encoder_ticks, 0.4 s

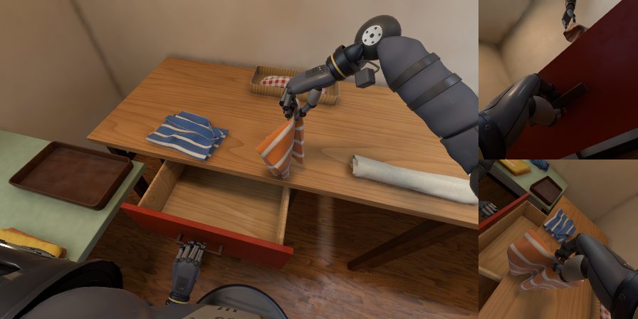R joints 79 22 -64 75 99 -79 -40, 575 -15 1048, -1 1 -100, -1 100 1, 0, tips 18 44 122, 22 60 125, 4 59 125, -12 55 122, -27 56 109. L joints 3 34 -98 78 -95 -105 134, 276 186 697, 91 2 -41, -41 1 -91, 3, tips 15 -34 123, 20 -54 125, 6 -49 124, -12 -56 121, -27 -61 109. Torso joints 703. Base. Head 15 52. Camera 125 20 1407, 59 16 -79, 26 -97 0
2947,2296,1320,2903,3169,1144,1591,0,18,44,122,22,60,125,4,59,125,-12,55,122,-27,56,109,2085,2440,931,2940,972,853,3573,3,15,-34,123,20,-54,125,6,-49,124,-12,-56,121,-27,-61,109,703,0,0,2048,2218,2639

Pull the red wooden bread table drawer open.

2946,2299,1320,2910,3168,1145,1595,0,19,63,112,21,45,119,4,52,122,-12,55,121,-27,57,109,2053,2439,950,2938,942,847,3577,0,21,-73,102,19,-31,113,5,-42,119,-12,-51,119,-27,-56,108,704,0,0,2048,2218,2640
